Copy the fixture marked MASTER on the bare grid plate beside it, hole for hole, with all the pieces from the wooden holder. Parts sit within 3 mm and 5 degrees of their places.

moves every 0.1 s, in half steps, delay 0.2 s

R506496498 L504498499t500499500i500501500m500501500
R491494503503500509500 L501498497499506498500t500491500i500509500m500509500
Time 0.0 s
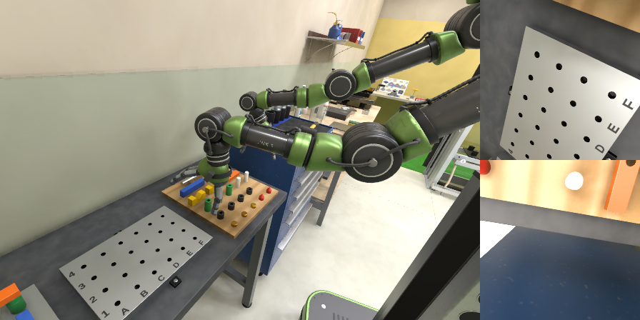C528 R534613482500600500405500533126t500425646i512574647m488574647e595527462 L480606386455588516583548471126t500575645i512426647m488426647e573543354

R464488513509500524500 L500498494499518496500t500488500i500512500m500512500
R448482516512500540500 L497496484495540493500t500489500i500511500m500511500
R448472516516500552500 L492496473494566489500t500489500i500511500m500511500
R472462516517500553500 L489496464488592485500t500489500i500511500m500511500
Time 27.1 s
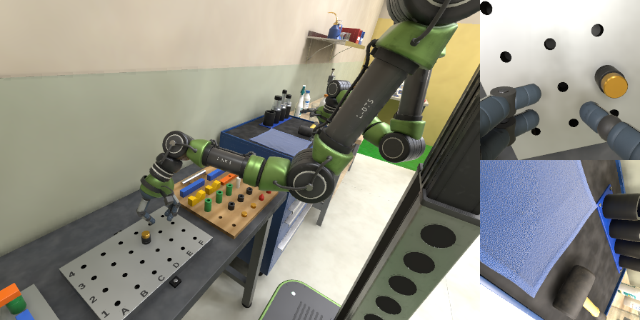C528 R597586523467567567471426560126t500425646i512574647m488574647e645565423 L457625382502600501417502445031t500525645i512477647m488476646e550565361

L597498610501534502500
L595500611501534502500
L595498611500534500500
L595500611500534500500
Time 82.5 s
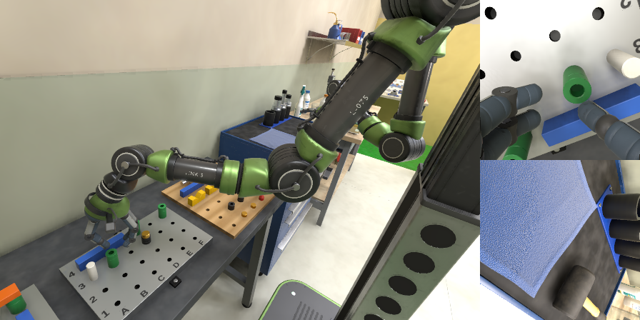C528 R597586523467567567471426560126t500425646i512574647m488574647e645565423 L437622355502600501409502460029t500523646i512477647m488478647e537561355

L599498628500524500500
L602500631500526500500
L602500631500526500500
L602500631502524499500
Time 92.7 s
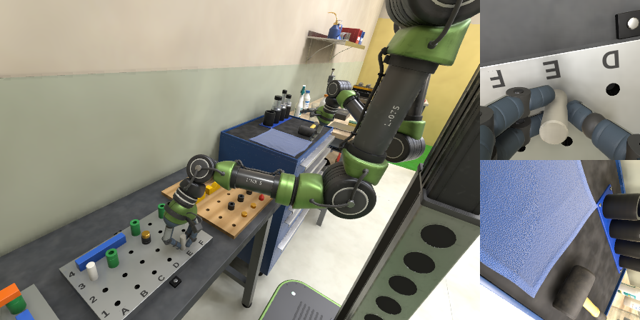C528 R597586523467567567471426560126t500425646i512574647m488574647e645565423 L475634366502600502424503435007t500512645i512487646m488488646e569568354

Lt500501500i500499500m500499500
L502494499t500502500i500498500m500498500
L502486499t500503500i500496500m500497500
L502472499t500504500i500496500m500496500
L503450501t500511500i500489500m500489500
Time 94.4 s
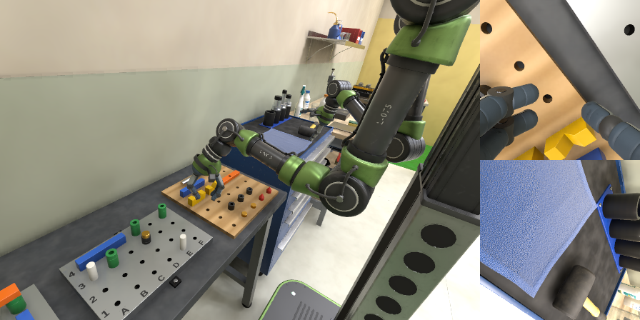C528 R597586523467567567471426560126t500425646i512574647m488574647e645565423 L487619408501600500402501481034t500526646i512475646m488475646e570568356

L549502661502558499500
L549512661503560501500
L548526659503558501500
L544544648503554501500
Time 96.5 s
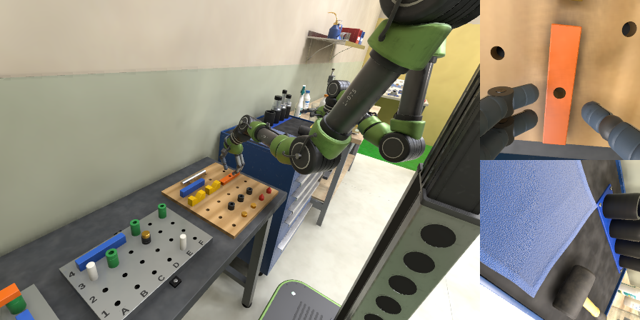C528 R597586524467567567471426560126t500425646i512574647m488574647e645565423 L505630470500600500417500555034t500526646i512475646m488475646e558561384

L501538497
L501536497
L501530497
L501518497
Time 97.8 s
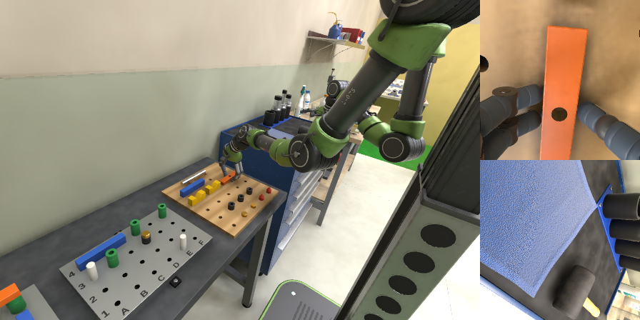C528 R597586524467567567471426560126t500425646i512574647m488574647e645565423 L505639470499600500417500556026t500522646i512479646m488479646e557561385

Lt500499500i500501500m500501500
Lt500494497i500504498m500504498
Lt500488495i500508497m500508497
Lt500485494i500511496m500511496
hold
Li500512496m500512496
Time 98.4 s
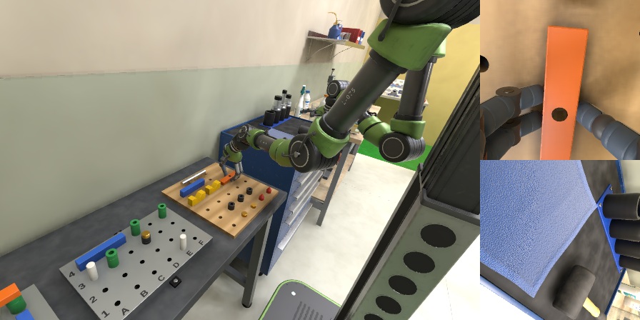C528 R597586524467567567471426560126t500425646i512574647m488574647e645565423 L505639470500600500417500556022t500519645i512480646m488480646e557561385

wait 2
L499488498
L499474498
L500448500
L501426497500498500500
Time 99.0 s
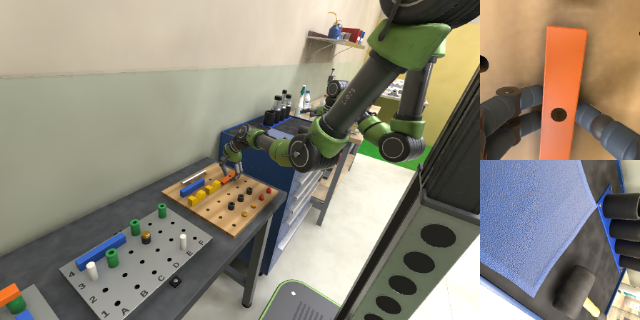C528 R597586524467567567471426560126t500425646i512574647m488574647e645565423 L505639470500600500417500556021t500519645i512481646m488481646e557561385

L500410494500490500500
L496410489500480500500
L488424479500460500500
L479444471499440498500
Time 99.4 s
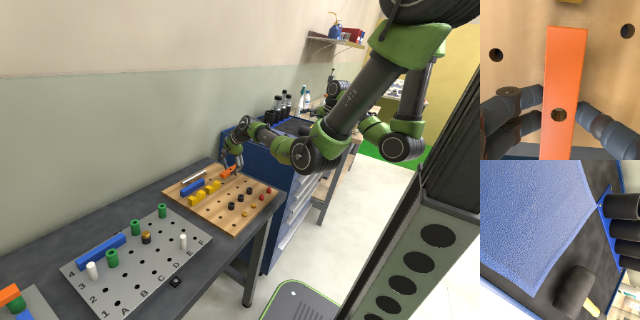C528 R597586524467567567471426560126t500425646i512574647m488574647e645565423 L505628470499600500416499555021t500519645i512481646m488481646e558562383

L471468461499418498500
L467484456500404500500
L465494451500398500500
L465498451500396500500
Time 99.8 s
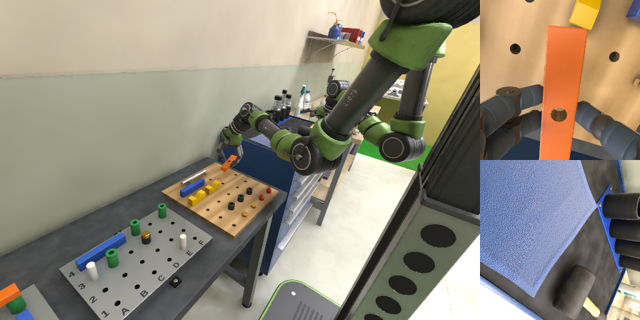C528 R597586524467567567471426560126t500425646i512574647m488574647e645565423 L502618465500600500404500526021t500519645i512481646m488481646e558562383

L465498449500394500500
L465498449498394501500
L463498450498394501500
L464498451499394498500
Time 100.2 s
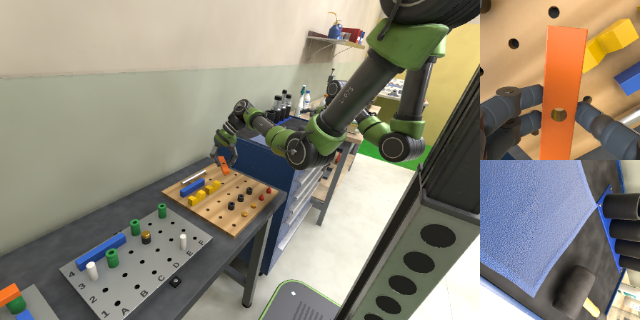C528 R597586524467567567471426560126t500425646i512574647m488574647e645565423 L496617457500600501406501466021t500519645i512481646m488481646e554560387

L464498451499396498500
L460498455502396499500
L448502468510402505500
L433506479518406508500
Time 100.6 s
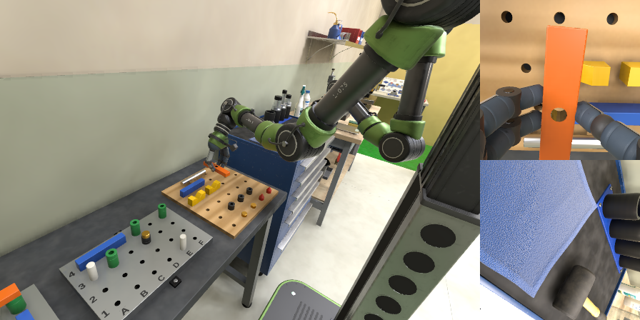C528 R597586524467567567471426560126t500425646i512574647m488574647e645565423 L490617449500600501444501417021t500519645i512481646m488481646e548556391

L425508486526406512500
L424506485527402510500
L428506477528396507500
L434502470527392503500
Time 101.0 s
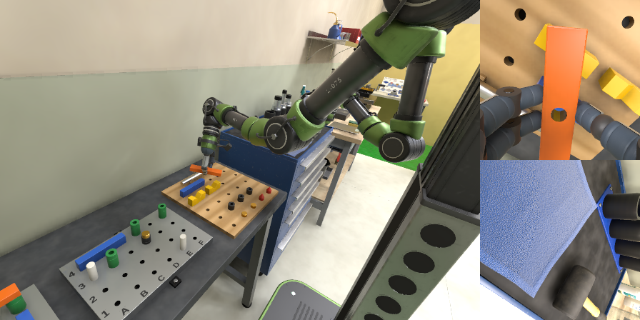C528 R597586524467567567471426560126t500425646i512574647m488574647e645564423 L479619445494599509499509400021t500519645i512481646m488481646e539552393

L443502461523388498500
L452500454521384494500
L459498445517382490500
L470496439514384485500
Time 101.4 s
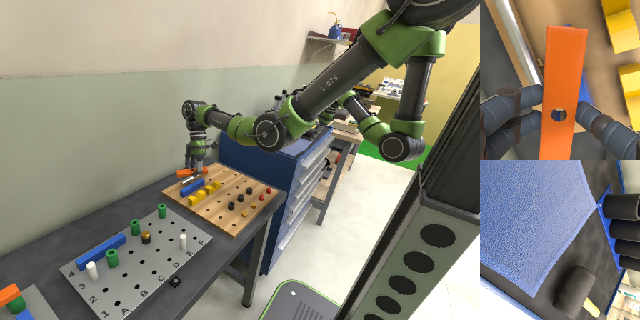C528 R597586524467567567471426560126t500425646i512574647m488574647e645564423 L467620441482597516557524421021t500519645i512481646m488481646e532550390

L480492433510386480500
L491490427506390476500
L502488423503394473500
L510488420500400470500
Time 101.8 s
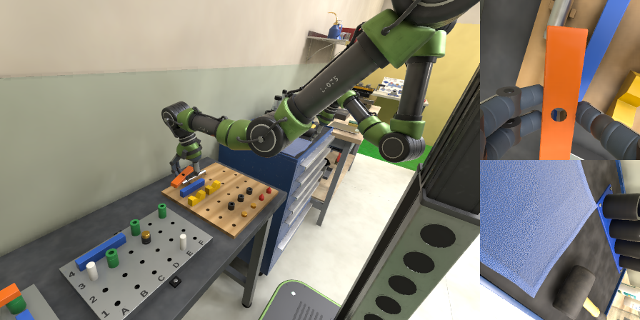C528 R597586523467567567471426560126t500425646i512574647m488574647e645564423 L461620432480597511595522478021t500519645i512481646m488481646e527551383

L510488422496404472500
L507490425496406476500
L495492434497404484500
L484496442499400492500
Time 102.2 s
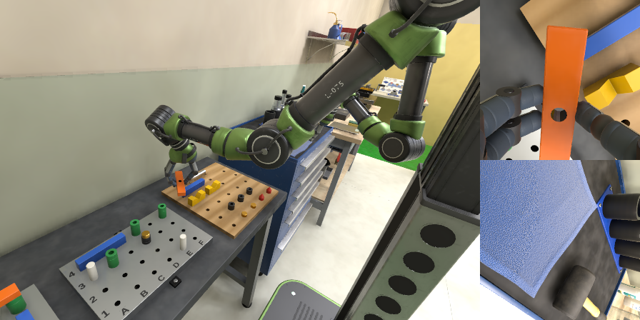C528 R597586523467567567471426560126t500425646i512574647m488574647e645564423 L461618418492600503592506538021t500519645i512481646m488481646e528554374

L471498449501396497500
L467498450500396500500
L467498450500396500500
L468498452500396500500
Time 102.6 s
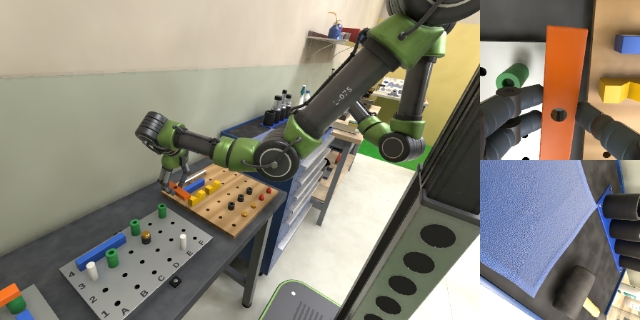C528 R597586523467567567471426560126t500425646i512574647m488574647e645564423 L459617408499600499556501583021t500519645i512481646m488481646e532557367

L468498452501394502500
L468498452501394502500
L466496453501396502500
L468496452501398502500
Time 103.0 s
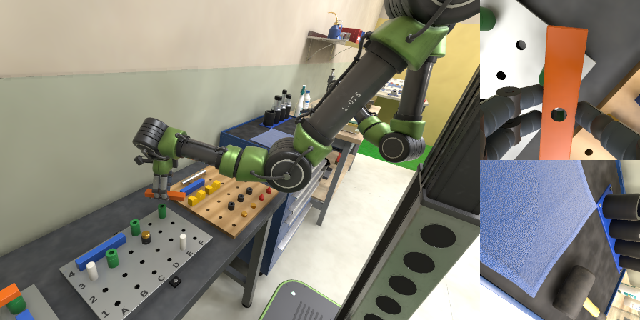C528 R597586523467567567471426560126t500425646i512574647m488574647e645564423 L453618399501600499497501600021t500519645i512481646m488481646e537560362

L469496456499404503500
L474498463498414501500
L479498471498436501500
L487496481499456503500
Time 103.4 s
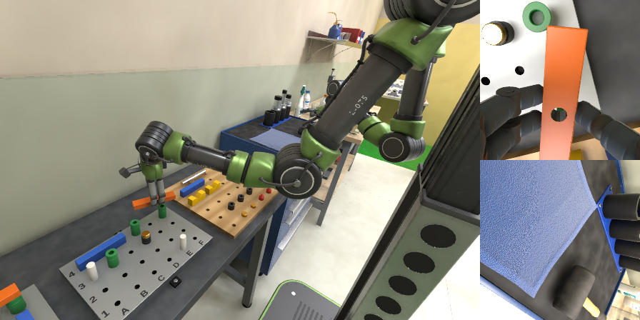C528 R597586523467567567471426560126t500425646i512574647m488574647e645565423 L447617391501600499440501580021t500519645i512481646m488481646e541562360

L494498489
hold
L502498499500498500500
Lt500488496
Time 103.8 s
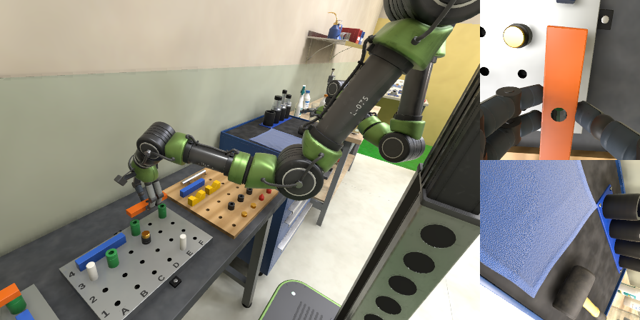C528 R597586523467567567471426560126t500425646i512574647m488574647e645565423 L444617387501600499418501557021t500519645i512481646m488481646e542562360

hold
hold
hold
hold
L504496501
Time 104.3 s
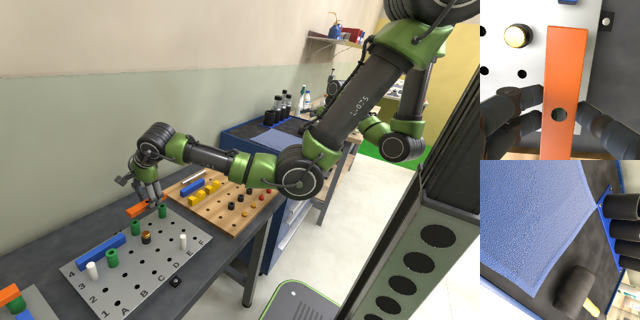C528 R597586523467567567471426560126t500425646i512574647m488574647e645565423 L443617387501600499417501556021t500519645i512481646m488481646e542562360

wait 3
L502504499
L504512499
L504518499
L504520501
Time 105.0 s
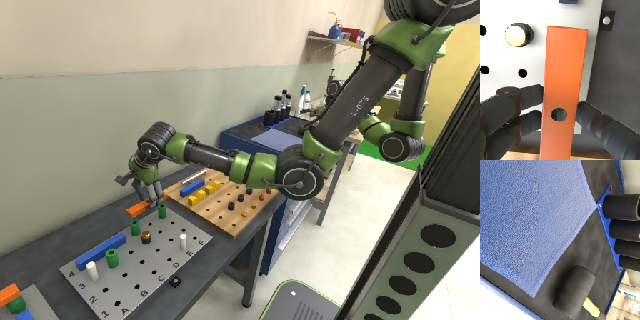C528 R597586523467567567471426560126t500425646i512574647m488574647e645565423 L444618388501600499417501556021t500519645i512481646m488481646e542562360

L503520501
L502518499
L502516499
L502514499
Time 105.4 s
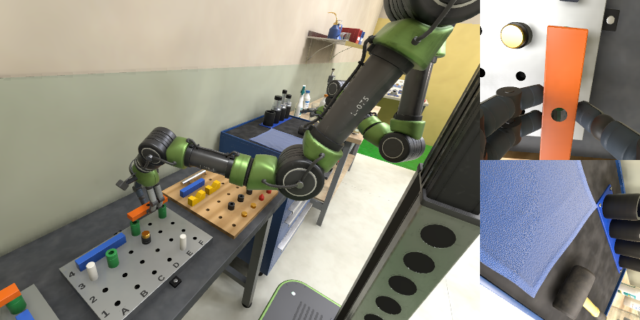C528 R597586523467567567471426560126t500425646i512574647m488574647e645565423 L444621388501600499417501556021t500519645i512481646m488481646e543562360

L502514499
L502512499
hold
L502502499
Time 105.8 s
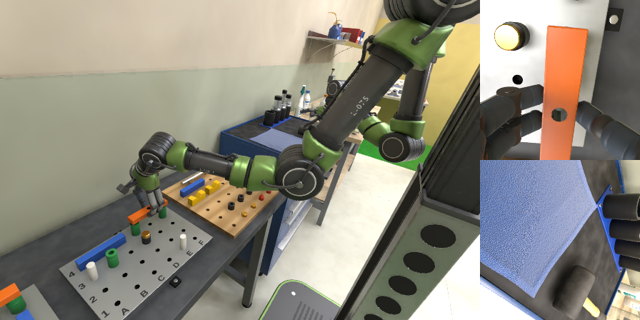C528 R597586523467567567471426560126t500425646i512574647m488574647e645565423 L444625388501600499417501556021t500519645i512481646m488481646e542562360

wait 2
Lt500494498i500506498m500506498
L502496499t500499500i500501500m500501500
Lt500501500i500498500m500498500
L502492499t500502500i500497500m500497500
L502486499t500503500i500496500m500496500
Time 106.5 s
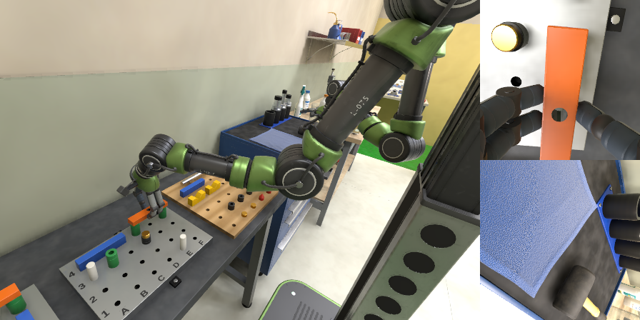C528 R597586523467567567471426560126t500425646i512574647m488574647e645565423 L444625388501600499417501556022t500520645i512480646m488481646e542562360

L504476501
L508466504500508500500t500503500
L513458506500520500500
L522468513500540500500t500502500
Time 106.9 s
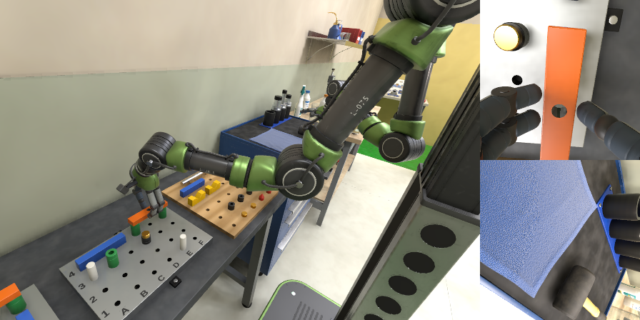C528 R597586523467567567471426560126t500425646i512574647m488574647e645565423 L444623388501600499417501556030t500523645i512476647m488476647e543562360

L531480521500560500500
L542492528500580500500
L547496532500594500500
L551498535500602500500
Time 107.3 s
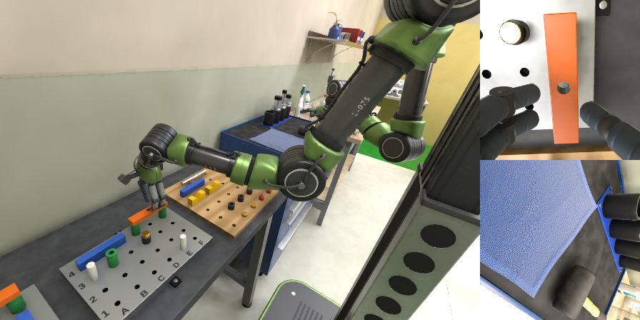C528 R597586523467567567471426560126t500425646i512574647m488574647e645565423 L448618390501600499434501575032t500525645i512476647m488476647e544563360

L551498537502606499500
L551500537502606499500
L551500537501606497500
L551498535499604498500
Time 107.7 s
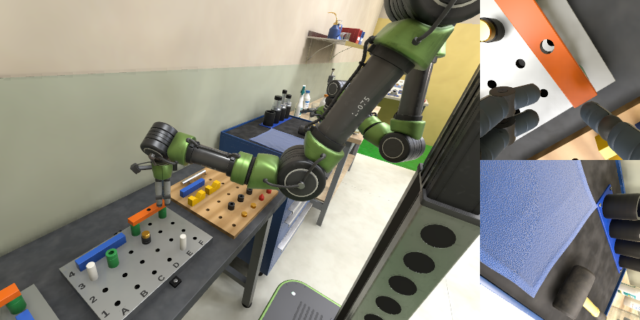C528 R597586523467567567471426560126t500425646i512574647m488574647e645565423 L455618395499600498480502598032t500525645i512476647m488476647e543563360

L551498535499604498500
L551498537500604500500
L546500539501602502500
L526502550502596512500
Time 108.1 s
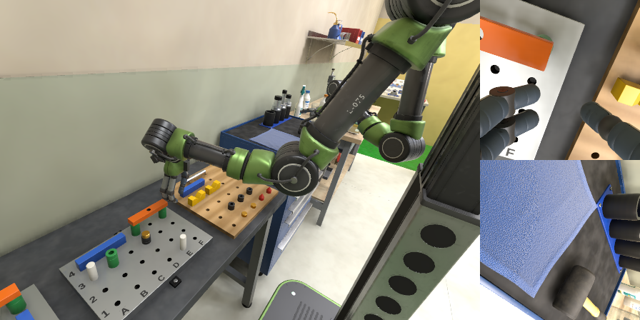C528 R597586523467567567471426560126t500425646i512574647m488574647e645565423 L463618402498600499542502591032t500525645i512476647m488476647e540561363

L506506564504590522500
L494508572505588532500
L493506575504592535500
L501506574500598536500
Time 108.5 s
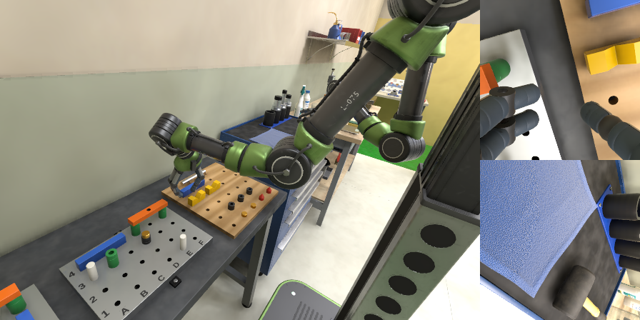C528 R597586523467567567471426560126t500425646i512574647m488574647e645565423 L468619410492600502585506553032t500525645i512476647m488476647e538560367

L508504571496604536500
L518504568491610535500
L529502564488616532500
L541500555482620528500
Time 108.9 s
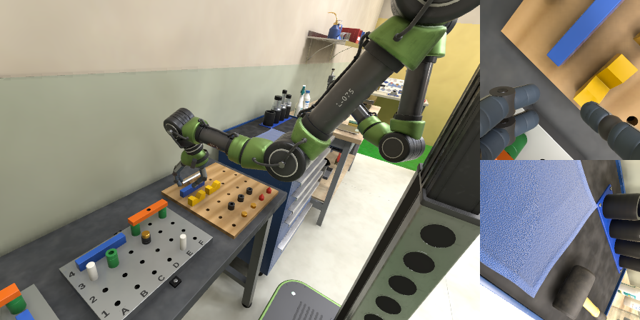C528 R597586523467567567471426560126t500425646i512574647m488574647e645565423 L467620423475596513597525499032t500525645i512476647m488476647e539559373

L554498549478622521500
L565498538472620516500
L574496529468618511500
L583494519466614506500
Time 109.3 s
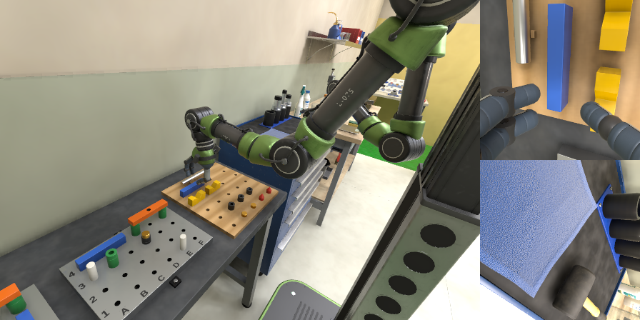C528 R597586523467567567471426560126t500425646i512574647m488574647e645564423 L473620433472593523568536436032t500525645i512476647m488476647e544560377

L589492511464608500500
L594490502464602496500
L600492494464596494500
L602492487466590489500
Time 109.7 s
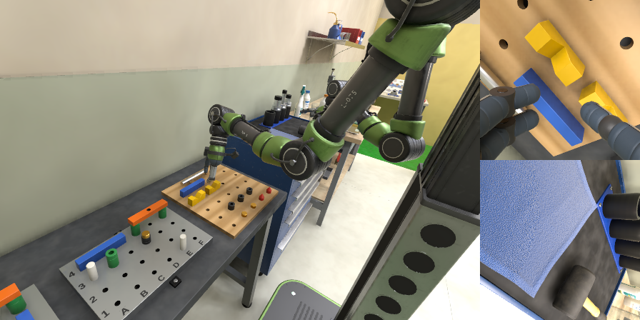C528 R597586523467567567471426560126t500425646i512574647m488574647e645565423 L489619438485597519501520402032t500525645i512476647m488476647e553562378

L603492485468586488500
L590494496475588490500
L575496509485594495500
L561500523493600498500
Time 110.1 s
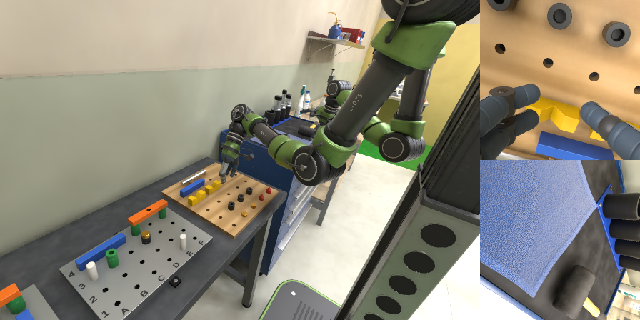C528 R597586524467567567471426560126t500425646i512574647m488574647e645565423 L504618436496600506455504411032t500525645i512476647m488476647e560564375

L555502529497602499500
L552512532500604500500
L550526533500602500500
L547542530500596500500
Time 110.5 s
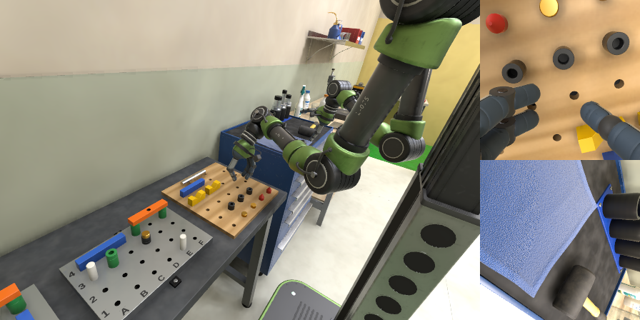C528 R597586524467567567471426560126t500425646i512574647m488574647e645565423 L516618439500600500414500449032t500525645i512476647m488476647e566566369

L542552528502584499500
L533548520502564499500
L522536513502544499500
L513520506
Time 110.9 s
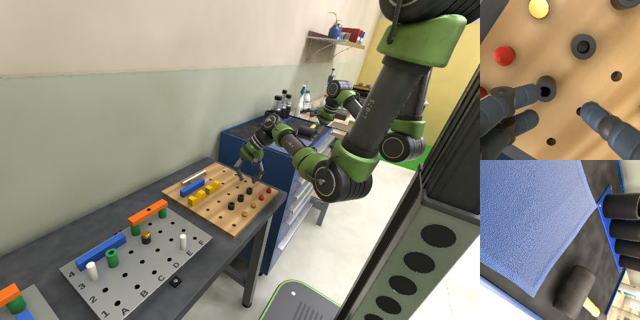C528 R597586523467567567471426560126t500425646i512574647m488574647e645565423 L524624444500600499400500505032t500525645i512476647m488476647e570567363

hold
L502502499502502499500
hold
hold
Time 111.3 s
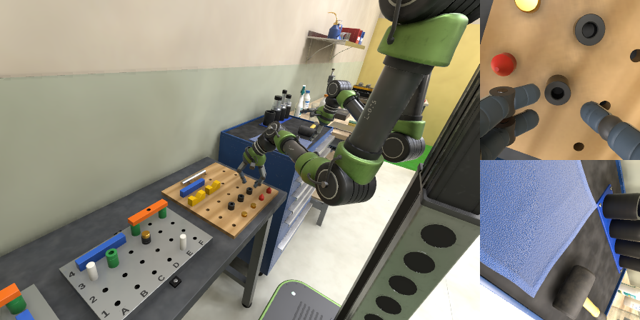C528 R597586524467567567471426560126t500425646i512574647m488574647e645565423 L527629446500600499403500524032t500525645i512476647m488476647e570567361

L501498497
L501504497
L503514497
L501528497
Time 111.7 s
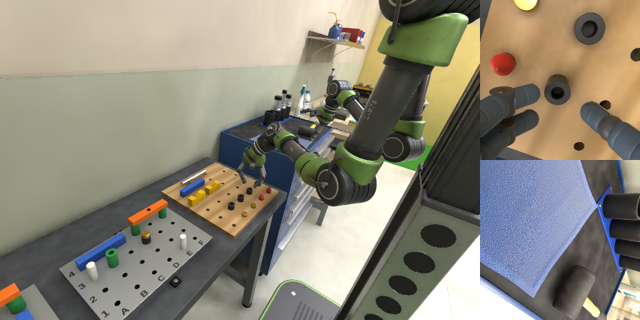C528 R597586524467567567471426560126t500425646i512574647m488574647e645565423 L527629447500600500403500525032t500525645i512476647m488476647e570567360

L501536497
L501538497
L501534497
L501524497
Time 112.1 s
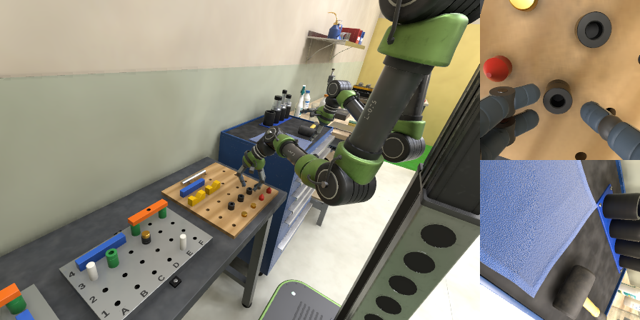C528 R597586524467567567471426560126t500425646i512574647m488574647e645565423 L527635446500600500403500524032t500525645i512476647m488476647e570567361

hold
hold
hold
hold
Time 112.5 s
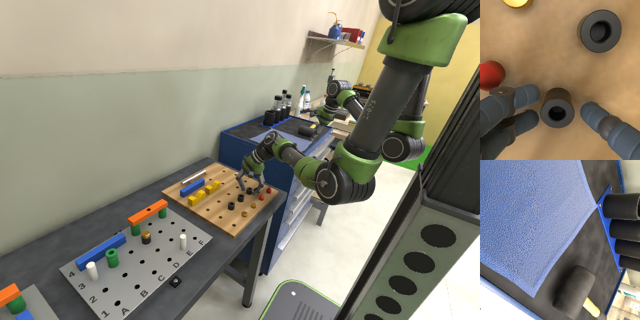C528 R597586524467567567471426560126t500425646i512574647m488574647e645565423 L527638446500600500403500524032t500525645i512476647m488476647e570567361

hold
hold
L501500497
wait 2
Lt500495500i500505500m500505500
hold
Li500505500m500505500
Lt500495500i500505500m500505500
Li500505500m500505500
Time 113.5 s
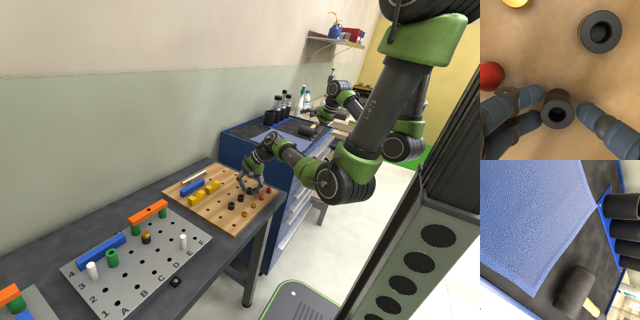C528 R597586524467567567471426560126t500425646i512574647m488574647e645565423 L527638446500600500403500524024t500521645i512480647m488480647e570567361

Lt500495500i500505500m500505500
Lt500498499i500502499m500502499
Lt500494497i500505498m500505498
Lt500490496i500508497m500508497
Lm500508497
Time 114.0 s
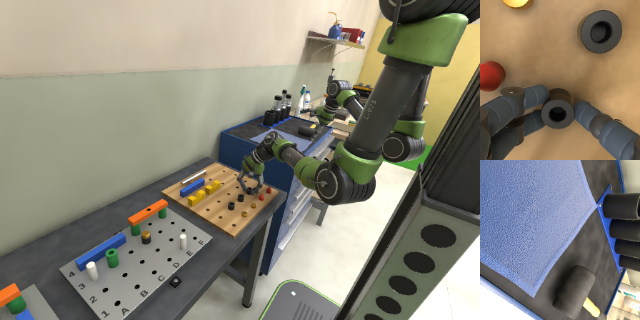C528 R597586524467567567471426560126t500425646i512574647m488574647e645565423 L527638446500600500403500524019t500519646i512483647m488482647e570567361

Lt500490496i500508497m500509497
Lm500508497
hold
Lt500491497
